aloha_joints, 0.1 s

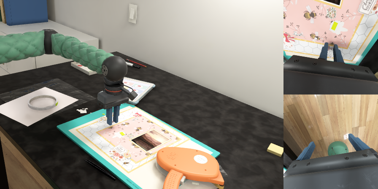R joints 97 25 -86 92 97 -96 67, 805 7 174, 0 0 -100, 0 -100 0, 110. L joints 103 111 -99 118 87 -94 5, 418 737 41, 0 -1 -100, -4 -100 1, 18. Torso joints 460. Camera 1115 135 603, -61 66 -44, 71 70 8
[1.790, 1.943, -1.731, 2.062, 1.524, -1.640, 0.083, 0.16, 1.697, 0.439, -1.507, 1.599, 1.685, -1.681, 1.170, 1.00, 0.460]

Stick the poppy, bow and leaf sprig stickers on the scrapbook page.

[1.796, 1.855, -1.743, 1.990, 1.526, -1.632, 0.098, 0.15, 1.700, 0.438, -1.506, 1.598, 1.688, -1.684, 1.170, 1.00, 0.458]
